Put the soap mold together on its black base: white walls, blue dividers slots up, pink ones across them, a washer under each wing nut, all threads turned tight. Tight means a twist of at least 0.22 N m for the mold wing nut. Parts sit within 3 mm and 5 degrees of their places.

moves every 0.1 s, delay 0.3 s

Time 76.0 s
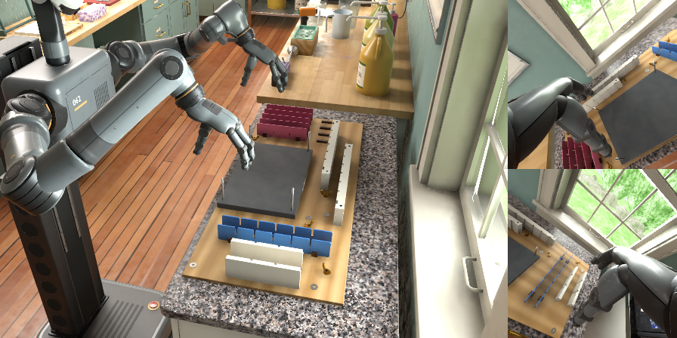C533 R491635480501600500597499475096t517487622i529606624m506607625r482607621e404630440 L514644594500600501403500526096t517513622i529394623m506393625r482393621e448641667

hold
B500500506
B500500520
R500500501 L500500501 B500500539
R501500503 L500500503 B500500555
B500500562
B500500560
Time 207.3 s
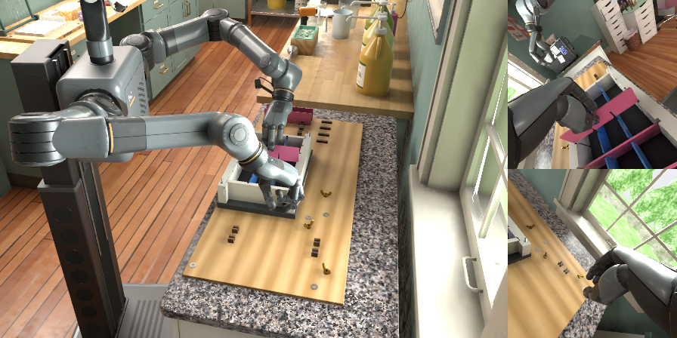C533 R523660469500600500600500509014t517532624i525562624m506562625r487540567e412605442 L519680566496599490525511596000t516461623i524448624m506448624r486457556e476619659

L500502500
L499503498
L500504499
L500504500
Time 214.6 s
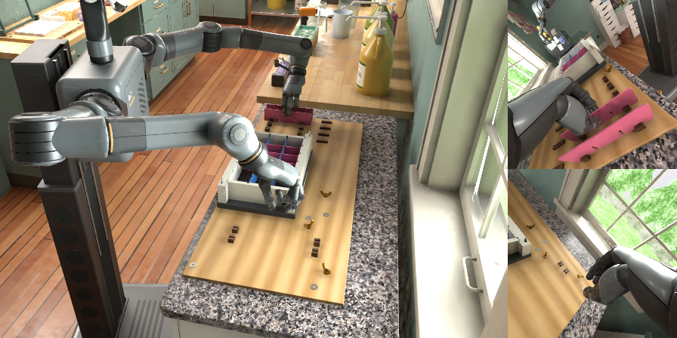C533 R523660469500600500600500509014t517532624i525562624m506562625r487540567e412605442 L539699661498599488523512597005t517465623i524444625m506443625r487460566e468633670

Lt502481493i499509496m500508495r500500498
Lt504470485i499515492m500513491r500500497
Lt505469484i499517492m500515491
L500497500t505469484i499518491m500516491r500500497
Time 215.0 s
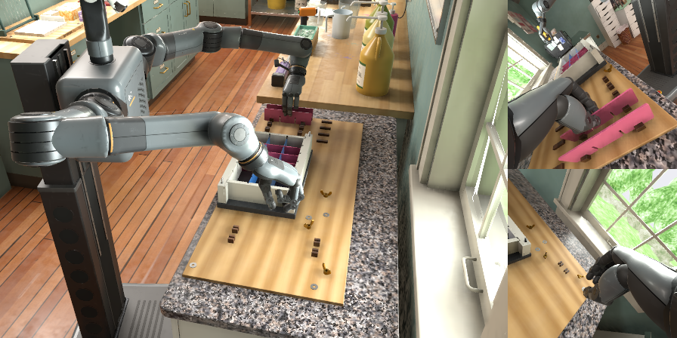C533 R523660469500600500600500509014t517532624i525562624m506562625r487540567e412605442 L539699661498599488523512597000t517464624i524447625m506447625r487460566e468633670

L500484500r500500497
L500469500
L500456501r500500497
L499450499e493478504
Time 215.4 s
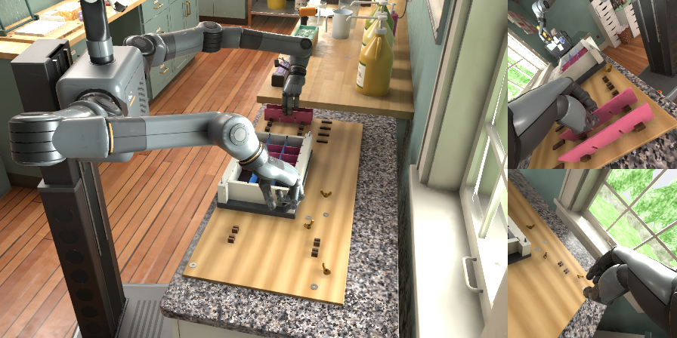C533 R523660469500600500600500509014t517532624i525562624m506562625r487540567e412605442 L539699661498599488523512597000t517461622i524448624m506447624r487460563e468633670

L498450491e491477505
L496457481r500499498e489479506
L493475467
L490491455
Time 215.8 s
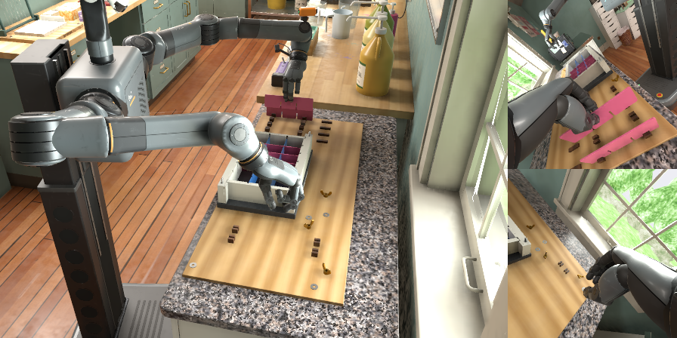C533 R523660469500600500600500509014t517532624i525562624m506562625r487540567e412605442 L539682661498599488523512597000t517461622i524448624m506448624r487460560e465626673

L488498448r500499499
L488499448e492493504
L489500449
L489500448
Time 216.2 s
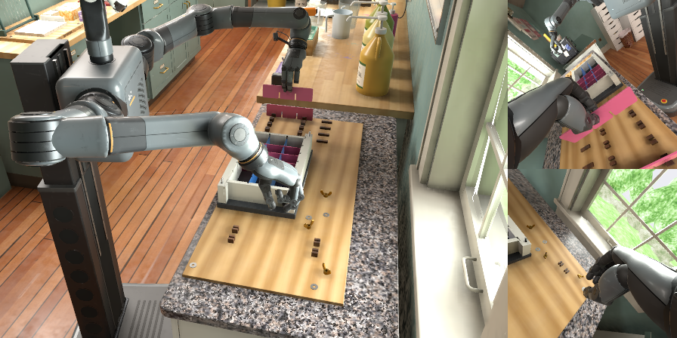C533 R523660469500600500600500509014t517532624i525562624m506562625r487540567e412605442 L536670648498599489523512597000t517461622i524448624m506448624r487459558e460620676

L489500447
L489500448e504497496
L489499448e506495494
L488499449e507496493
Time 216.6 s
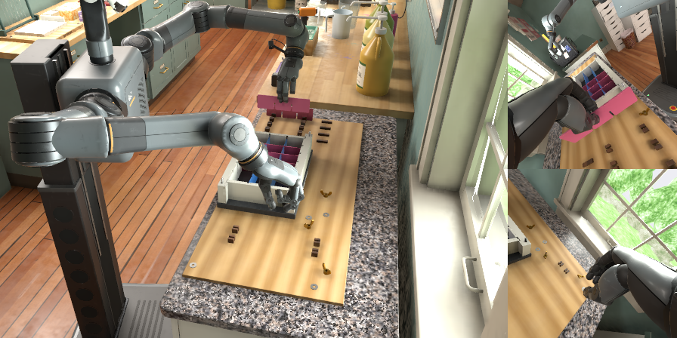C533 R523660469500600500600500509014t517532624i525562624m506562625r487540567e412605442 L532670625497599489523511597000t517461622i524448624m506448624r487458557e458618677

L488500448e509497491
L489500449
L489499448
L488500448
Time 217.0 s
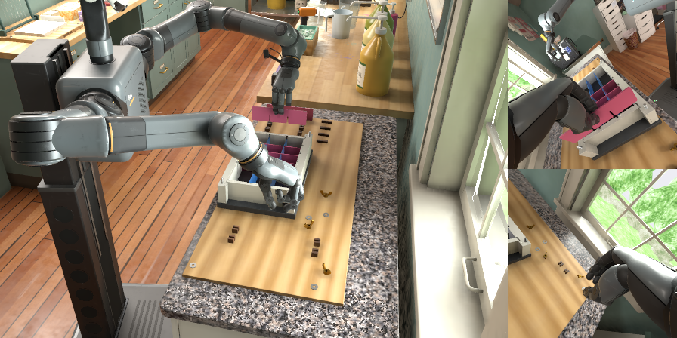C533 R523660469500600500600500509014t517532624i525562624m506562625r487540567e412605442 L527670603497599489523512597000t517461622i524448624m506448624r487458557e462616674

L488499449499499499500e516497482
L488500449e517494478
L489503449e518495475
L490506453
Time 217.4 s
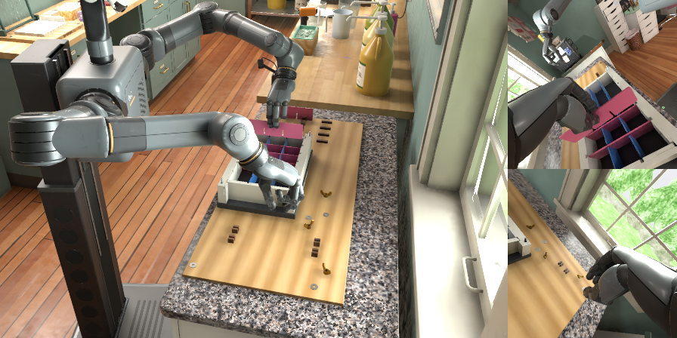C533 R523660469500600500600500509014t517532624i525562624m506562625r487540567e412605442 L522670581497599489523511597000t517461622i524448624m506448624r487458557e468616668

L493513468
L496517485
L498512496
hold
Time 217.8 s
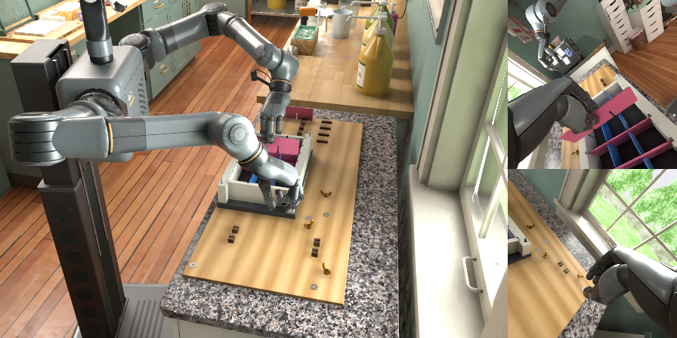C533 R523660469500600500600500509014t517532624i525562624m506562625r487540567e412605442 L518672559498599489522511597000t517461622i524448624m506448624r487458557e476614658

L500501501
hold
hold
hold
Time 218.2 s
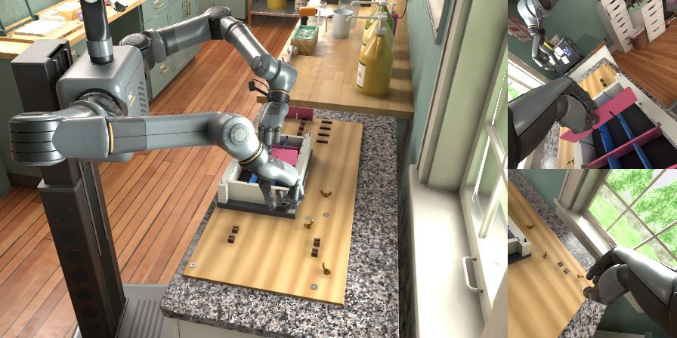C533 R523660469500600500600500509014t517532624i525562624m506562625r487540567e412605442 L517677555498599488522512597000t517461622i524448624m506448624r487458557e478616655

hold
L499503500501503501500
L499506499502504501500
L499505499501503501500
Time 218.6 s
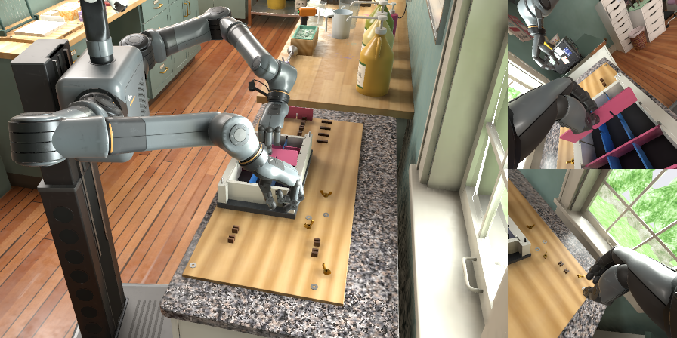C533 R523660469500600500600500509014t517532624i525562624m506562625r487540567e412605442 L517677555498599488522512597000t517461622i524448624m506448624r487458557e478617655

hold
Lt506470485i498519491m500515492r500499499
hold
hold
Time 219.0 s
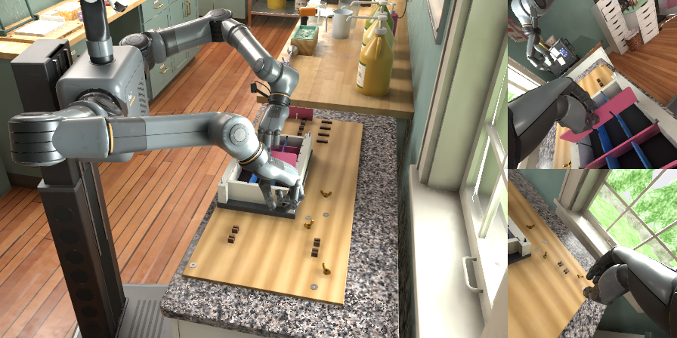C533 R523660469500600500600500509014t517532624i525562624m506562625r487540567e412605442 L517679555496599490526511596000t517461622i524448624m506448624r487458557e479618654

hold
hold
L501500500
L501501500501499499500
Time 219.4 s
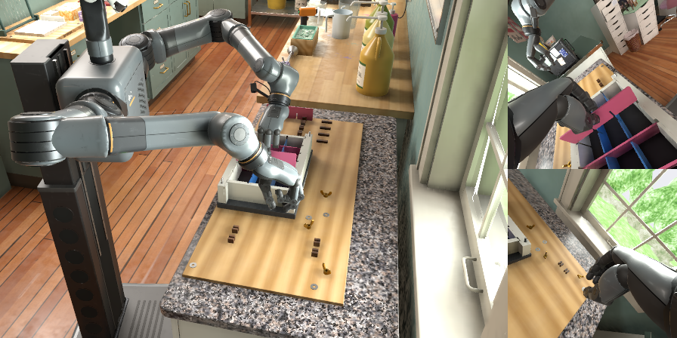C533 R523660469500600500600500509014t517532624i525562624m506562625r487540567e412605442 L516678555496599490526511596000t517461623i524448624m506448624r486457556e479618654

L500502500
L500502500
L500503500
L500503500
L499503499
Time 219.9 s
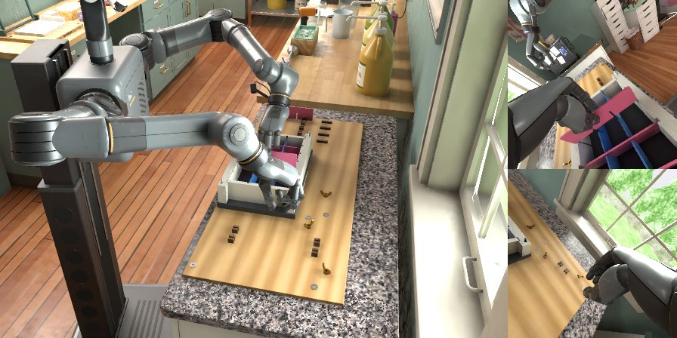C533 R523660469500600500600500509014t517532624i525562624m506562625r487540567e412605442 L517679555497600491525510596000t517461623i524448624m506448624r486457556e479618654

L499502498
hold
L501500502
L501500505
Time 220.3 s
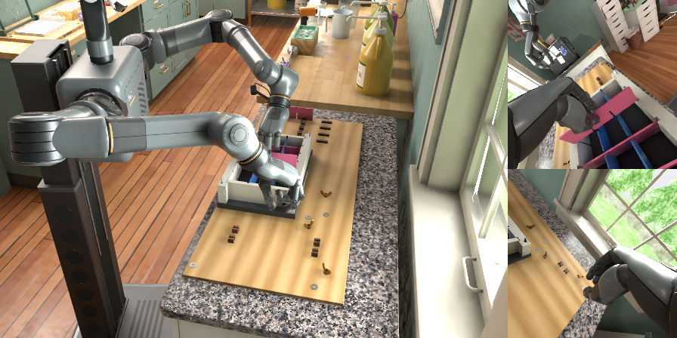C533 R523660469500600500600500509014t517532624i525562624m506562625r487540567e412605442 L517680555497600491525510596000t517461623i524448624m506448624r486457556e479618654

L501501504
L500503500e501498498
L499504498
L500504499
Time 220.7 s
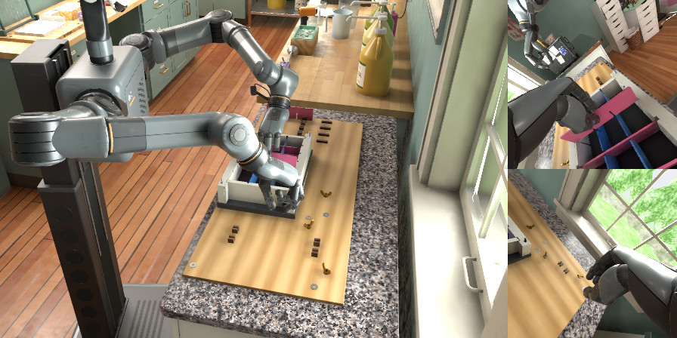C533 R523660469500600500600500509014t517532624i525562624m506562625r487540567e412605442 L517681555497600491525510596000t517461623i524448624m506448624r486457556e479619654

L500504500
L500504500
L500503500
L500502500
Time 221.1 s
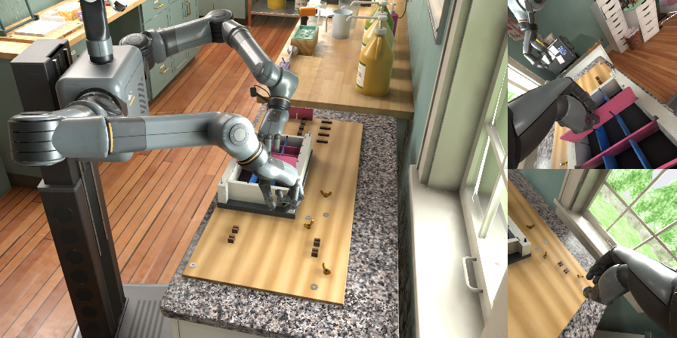C533 R523660469500600500600500509014t517532624i525562624m506562625r487540567e412605442 L517682555497600491525510596000t517461623i524448624m506448624r486457556e479618653

hold
hold
L500505500
L500512500
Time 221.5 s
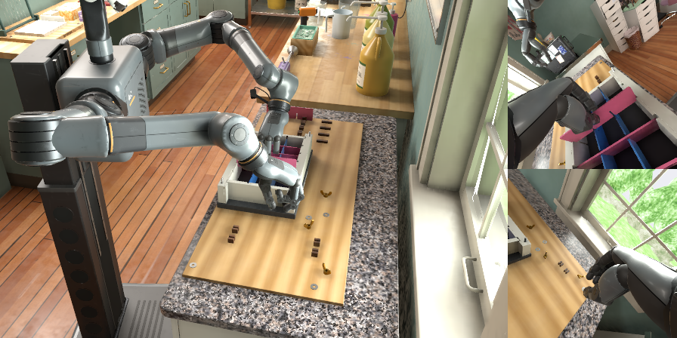C533 R523660469500600500600500509014t517532624i525562624m506562625r487540567e412605442 L517683555497600491525510596000t517461623i524448624m506448624r486457556e479619653

L500517500
L500518500499500500500
L500517500
L500516500e503506496
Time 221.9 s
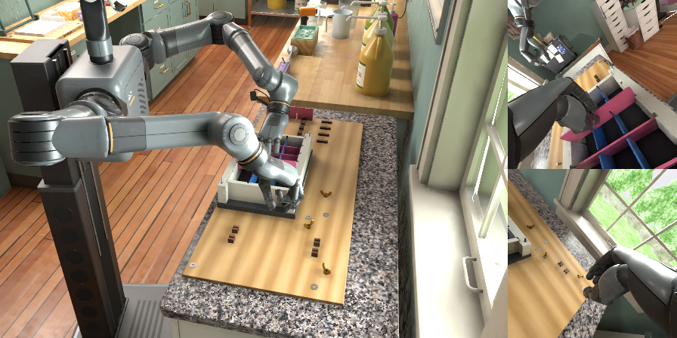C533 R523660469500600500600500509014t517532624i525562624m506562625r487540567e412605442 L517686555497600491525510596000t517461623i524448624m506448624r486457556e480620653

L500512500
L500508500
hold
hold
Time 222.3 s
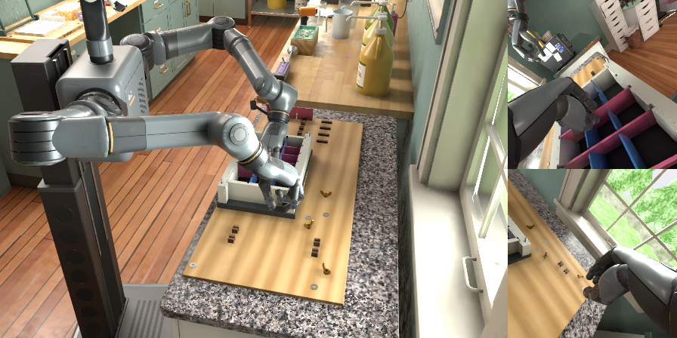C533 R523660469500600500600500509014t517532624i525562624m506562625r487540567e412605442 L517693555497599490525510596000t517461623i524448624m506448624r486457556e480624653

hold
hold
Lt503484494i499510496m500507496
L500501500t499500500i500501500m500501500
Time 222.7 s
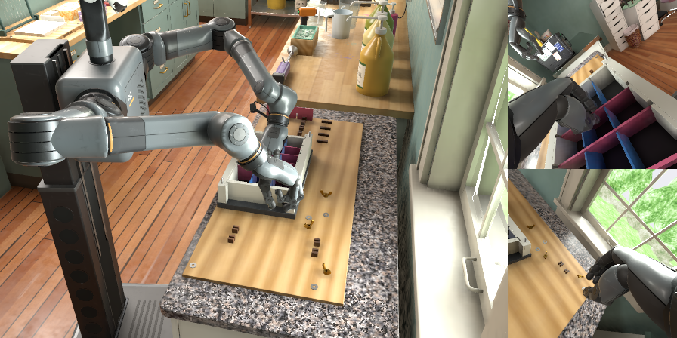C533 R523660469500600500600500509014t517532624i525562624m506562625r487540567e412605442 L517695555497599490525511596000t517461623i524448624m506448624r486457556e481625652

Lt500501500i500499500m500499500
L500500501t500501500i500498500m500498500
Lt500501500i500498500m500498500
L500497500t500502500i500497500m500497500
L499484500t500508500i501491500m500491500r500501504
L500470501r500503506
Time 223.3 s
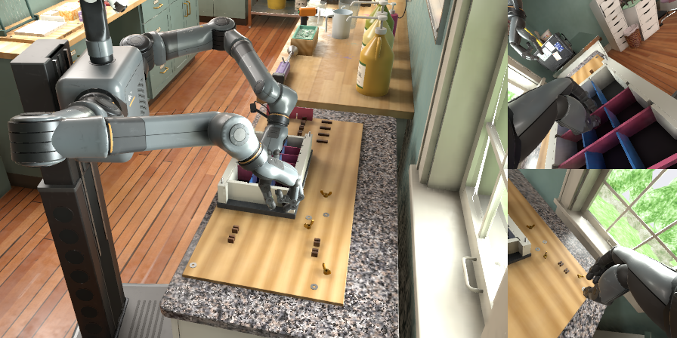C533 R523660469500600500600500509014t517532624i525562624m506562625r487540567e412605442 L517695555497599490525510596001t517464623i524446625m506446625r486457556e481624652

L502460507500495500500t500504500r500502507e491479511
L503459516500488501500r500501506e485472517
L506471528500478500500r500500504
L508489538500471500500r500500503
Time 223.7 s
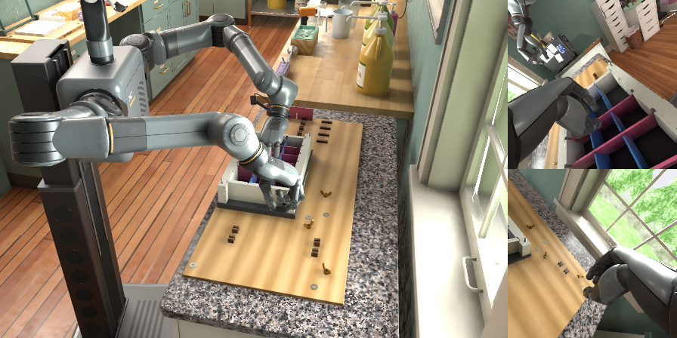C533 R523660469500600500600500509014t517532624i525562624m506562625r487540567e412605442 L517686555497599490524510596016t517470623i525438625m506438624r487459561e480622654

L509498542500468500500
L509500543501467500500
L509500542501467500500e465478522
L508500540500467500500
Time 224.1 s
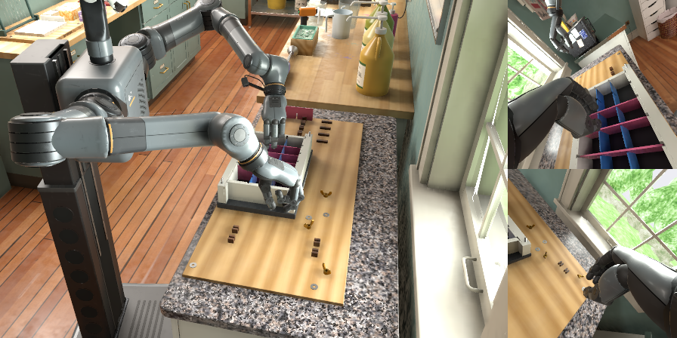C533 R523660469500600500600500509014t517532624i525562624m506562625r487540567e412605442 L520677568501599490490510599017t517470623i525436625m506437625r487460566e470611664

L508499540500467500500
L508500541500467501500
L509500542500467500500
L510501541500467500500
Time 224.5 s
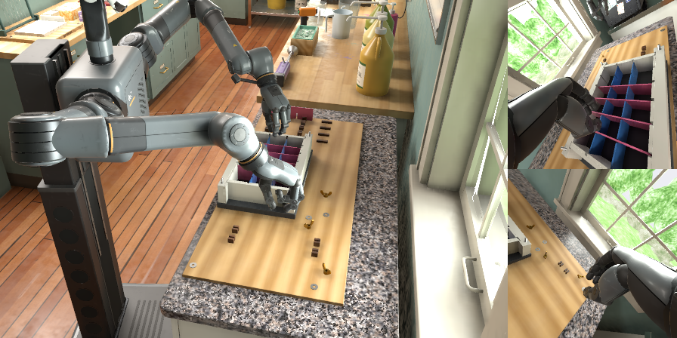C533 R523660469500600500600500509014t517532624i525562624m506562625r487540567e412605442 L524677586505600492444510582017t517470623i525436625m506437625r487460566e455603674

L510500541500466500500
L510500541501466500500
L510500540501467500500
L510500541501467500500
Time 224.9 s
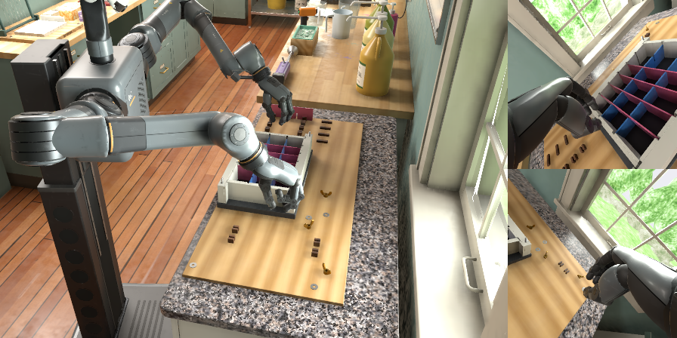C533 R523660469500600500600500509014t517532624i525562624m506562625r487540567e412605442 L527677604508600495412510546017t517470623i525436625m506437625r487460566e444606682

L510500542501466500500
L510500542501466500500e503497498
L510500541501467500500
L511499541501467500500
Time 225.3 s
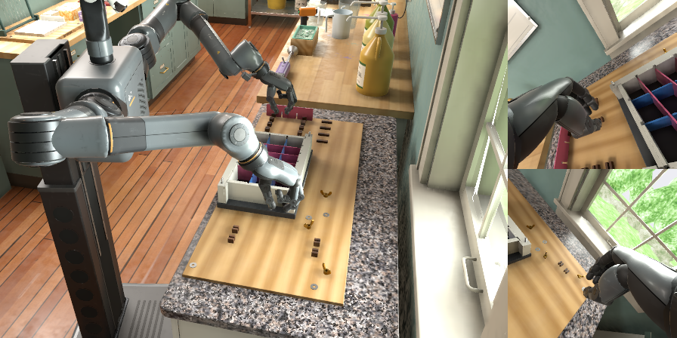C533 R523660469500600500600500509014t517532624i525562624m506562625r487540567e412605442 L531677622509600500400509499017t517470623i525436625m506437625r487460566e439609684

L510500541500467500500
L510501541500467500500
L511501542501466500500
L511500541501467500500e519498490
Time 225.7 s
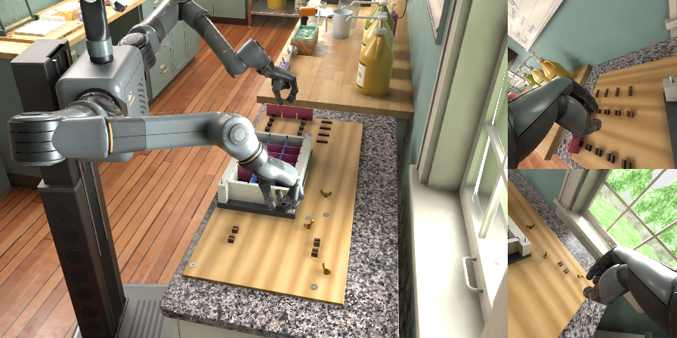C533 R523660469500600500600500509014t517532624i525562624m506562625r487540567e412605442 L535676640509600505413510452017t517470623i525436625m506437625r487460566e441608684

L511501541501467500500e520498489
L510505539501468500500e521502489
L507522530501475501500e521507490
L504537520500484501500e520512491
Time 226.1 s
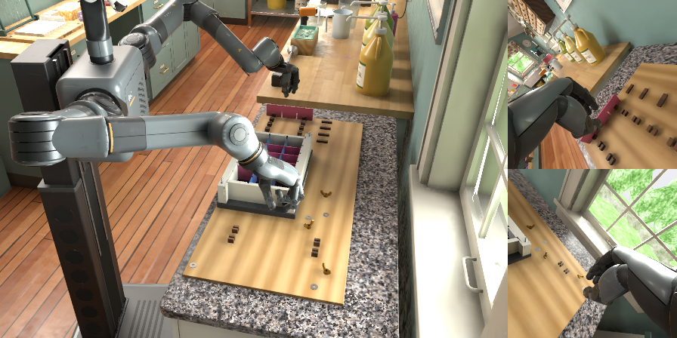C533 R523660469500600500600500509014t517532624i525562624m506562625r487540567e412605442 L539677658506600508446510416017t517470623i525436625m506437625r487460566e447608681

L502537510500492500500
L500528503
L499515499
L499505499
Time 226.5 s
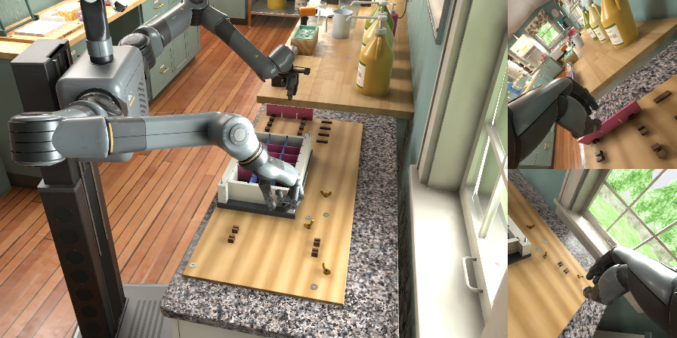C533 R523660469500600500600500509014t517532624i525562624m506562625r487540567e412605442 L542687670502600510476510403017t517470623i525436625m506437625r487460566e455611677

hold
hold
hold
hold
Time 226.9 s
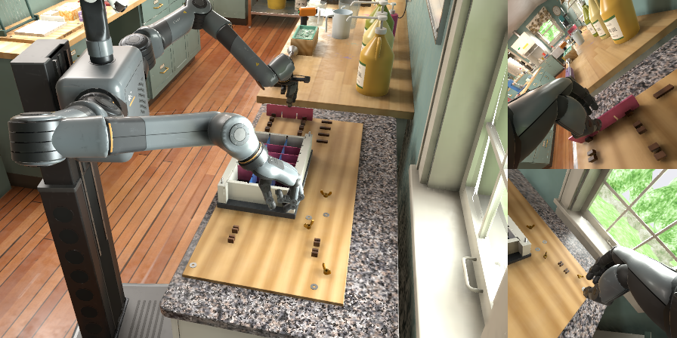C533 R523660469500600500600500509014t517532624i525562624m506562625r487540567e412605442 L542693670502599510477510403017t517470623i525436625m506437625r487460566e458614676

hold
L499506501
L498514502500499500500
L498516501
L499512500
L500506500
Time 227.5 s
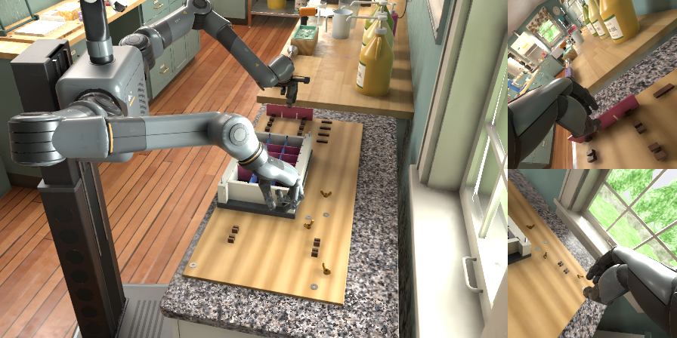C533 R523660469500600500600500509014t517532624i525562624m506562625r487540567e412605442 L541695670502599510477510403017t517470623i525436625m506437625r487460566e458614676

hold
hold
Lt500498500i500503500m500503500
Lt500496500i499505500m500505500
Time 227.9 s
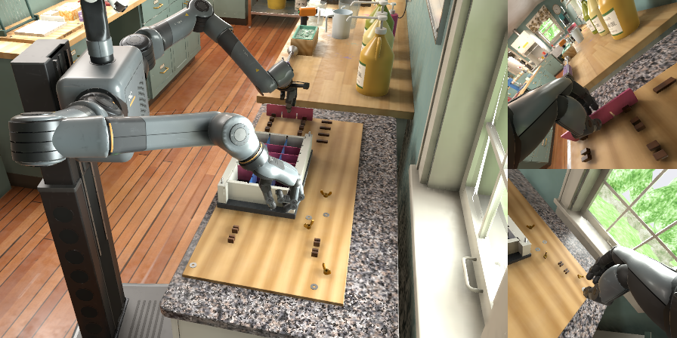C533 R523660469500600500600500509014t517532624i525562624m506562625r487540567e412605442 L541699671502599510478510403017t517470623i525436625m506437625r487460566e459616676

Li499505500m500505500
Lt500497501i499506500m500505500
Lt500497501i499506500m500505500
Lt500496500i499506500m500505500
Lt500494500i500505500m500505500
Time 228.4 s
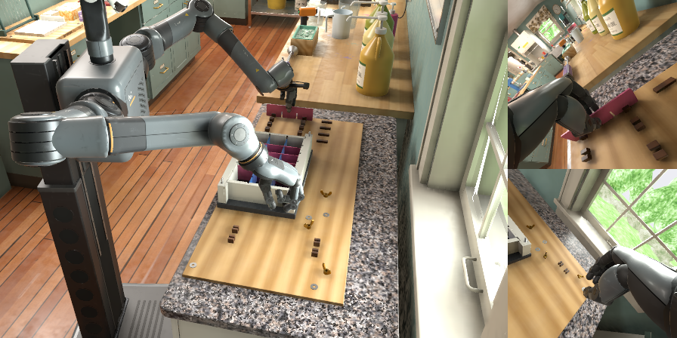C533 R523660469500600500600500509014t517532624i525562624m506562625r487540567e412605442 L541699671502599510478510403010t517467623i525441625m506441625r487460566e459616676

Lt500494500
Lt501493498i500505498m500503498
Lt502480491i499511494m500509494r500500498
L500501500t504469483i499517491m500515490r500500497
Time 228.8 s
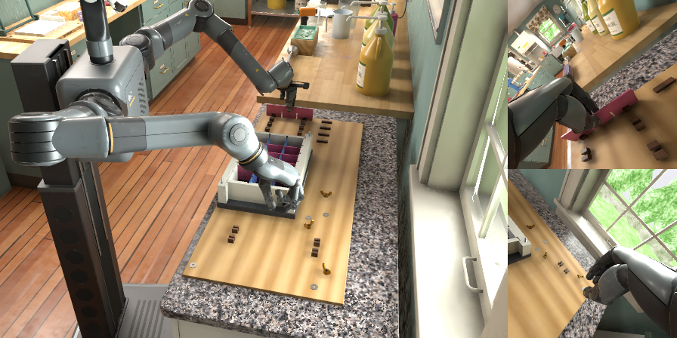C533 R523660469500600500600500509014t517532624i525562624m506562625r487540567e412605442 L541699671502599510478510403001t517464624i524447625m506446625r487460566e459616676

Lt505466482i499518491m500515491
L500497500i498518491m500515491r500500497
L500484500r500500497
L500468500
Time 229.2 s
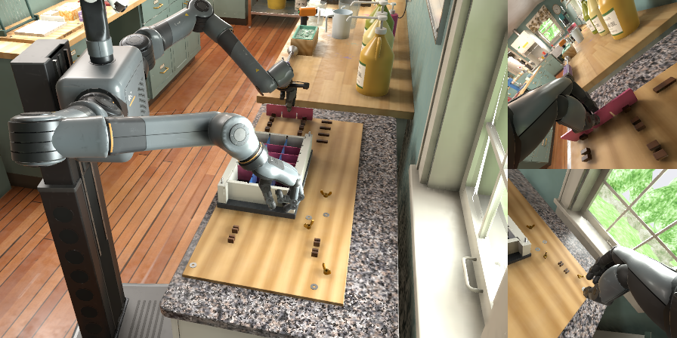C533 R523660469500600500600500509014t517532624i525562624m506562625r487540567e412605442 L541699671502599510478510403000t516462623i524448624m506448624r487460565e459616676

L500454500r500500497e490482502
L499447498501501500500
L497450489501507500500
L495459478500515500500r500499498
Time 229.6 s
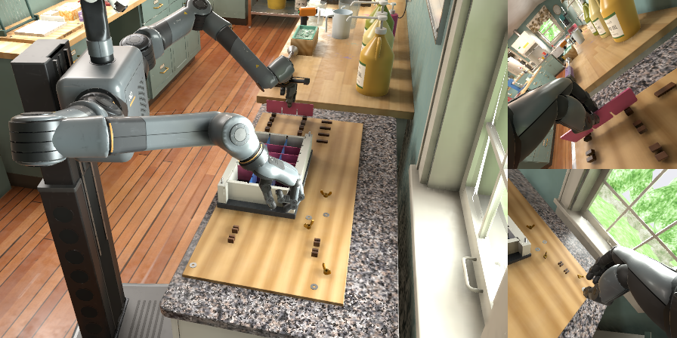C533 R523660469500600500600500509014t517532624i525562624m506562625r487540567e412605442 L541693671502599510478510403000t516461623i524448624m506448624r487460561e457614677

L493476467500524500500
L490492458500530501500
L489500454500532501500r500499499
L489501454500533500500e486499506
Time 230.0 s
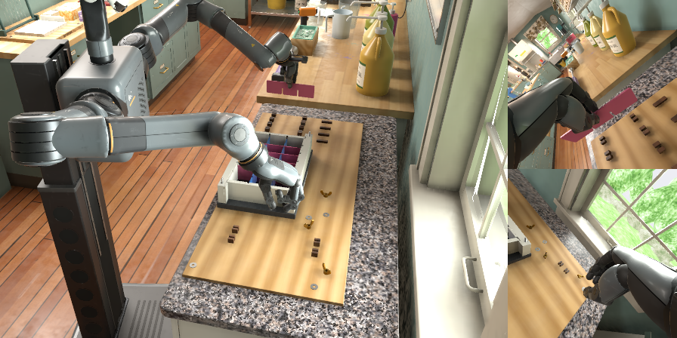C533 R523660469500600500600500509014t517532624i525562624m506562625r487540567e412605442 L540672666504599510467511406000t516461623i524448624m506448624r487459559e451607679

L489500454499533500500e486499506
L488500453499534500500e487498505
L488500454499533500500
L489500454499533500500
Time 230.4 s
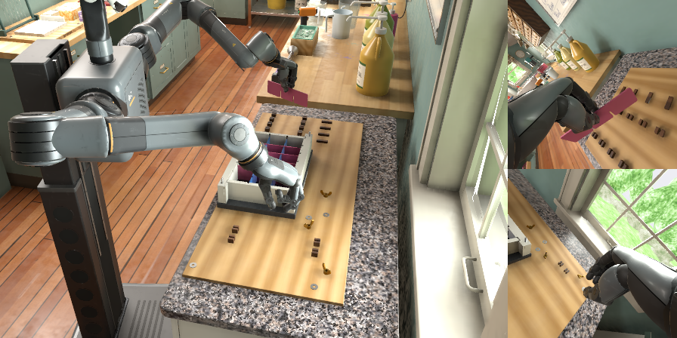C533 R523660469500600500600500509014t517532624i525562624m506562625r487540567e412605442 L536670647507599509429511431000t516461623i524448624m506448624r487458557e444607682

L490501455500533501500
L490501454500533500500
L489501453499534500500
L489500454499533500500
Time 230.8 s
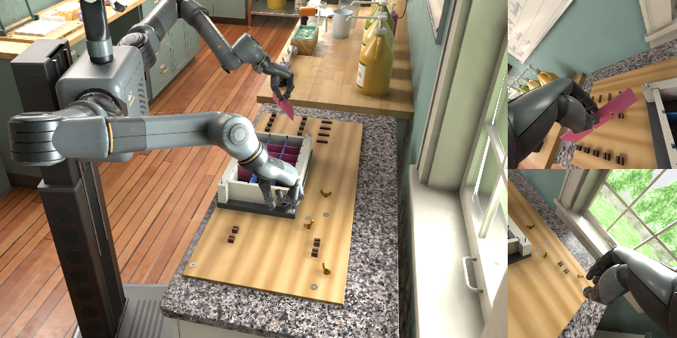C533 R523660469500600500600500509014t517532624i525562624m506562625r487540567e412605442 L532670627510599504404511473000t516461623i524448624m506448624r487458557e440606683

L489500454499533501500e511495494
L490501454499533501500e515493491
L491500454499533500500e519493488
L490500453499534500500e522492485
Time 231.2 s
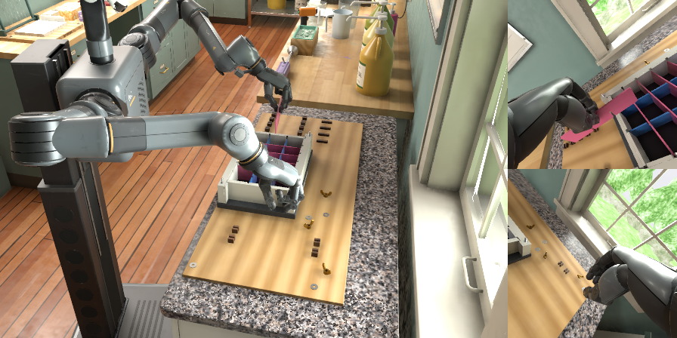C533 R523660469500600500600500509014t517532624i525562624m506562625r487540567e412605442 L527670607511599499403511522000t516461623i524448624m506448624r487458557e442607683

L490500454499533500500
L491500454499533500500
L491500454500533500500
L491500454500533500500
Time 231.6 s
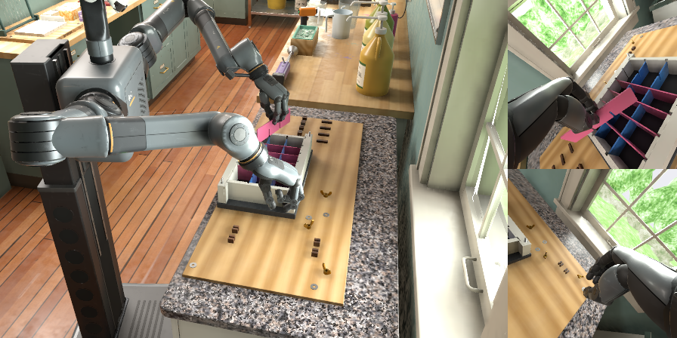C533 R523660469500600500600500509014t517532624i525562624m506562625r487540567e412605442 L523670587509599494425511565000t516461623i524448624m506448624r487458557e450603678

L490501453500533500500
L490501454500533501500
L490503455499533501500
L490506456499532500500t507468483i498519491r500499499e533528462
